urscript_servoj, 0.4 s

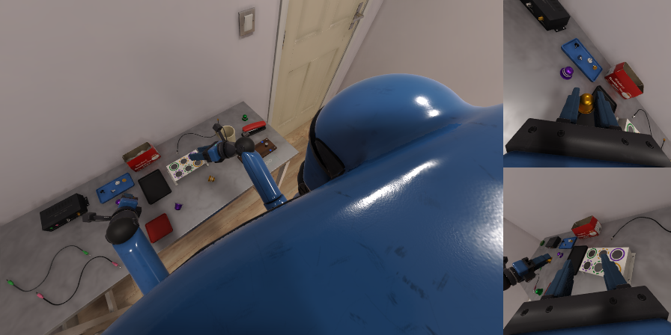R joints 8 -7 124 48 -69 162, 525 -120 951, 69 61 -39, 44 -78 -44, 51. L joints -4 -7 121 -7 -60 -138, 558 203 892, 81 4 -59, 38 -80 46, 29. Torso joints 630. Base. Camera 80 -43 1538, 37 -31 -88, -65 -76 0
servoj([0.1352, -0.1186, 2.1563, 0.8413, -1.2030, 2.8304]) # right
rq_move(116) # right
servoj([-0.0729, -0.1206, 2.1071, -0.1183, -1.0525, -2.4034]) # left
rq_move(176) # left
set_torso([0.630])
set_base([0.000, 0.000, 0.0000])

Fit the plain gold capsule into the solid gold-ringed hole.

servoj([0.1512, -0.1585, 2.0089, 1.2746, -1.0622, 2.8685]) # right
servoj([-0.1641, -0.0850, 2.1707, 0.0856, -1.1222, -1.8851]) # left
rq_move(184) # left
